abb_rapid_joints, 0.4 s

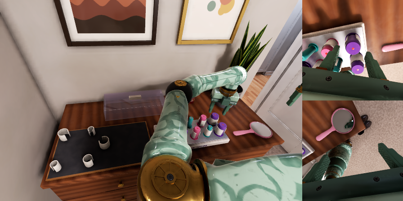R joints 100 55 -76 87 -141 139 160, 495 -356 250, 0 0 -100, 0 -100 0, 110. L joints 93 -1 -87 60 123 -111 91, 527 -33 127, 0 0 -100, -11 -99 0, 57. Torso joints 390. Base. Camera -56 275 638, 77 4 -64, 10 -99 6
T_ROB_R: MoveAbsJ [100.0,54.9,-75.8,87.4,-141.1,139.4,159.8], vmax, fine, tool0;
T_ROB_R: g_MoveTo 110.0;
T_ROB_L: MoveAbsJ [92.8,-1.4,-87.5,59.7,122.9,-111.0,90.8], vmax, fine, tool0;
T_ROB_L: g_MoveTo 57.0;
Set_torso [389.6];
Set_base [0.0,0.0,0.0];

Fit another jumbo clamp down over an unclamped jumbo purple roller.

T_ROB_L: MoveAbsJ [97.1,13.3,-89.5,79.7,128.7,-112.0,104.0], vmax, fine, tool0;
T_ROB_L: g_MoveTo 60.0;
Set_base [0.2,0.1,0.0];
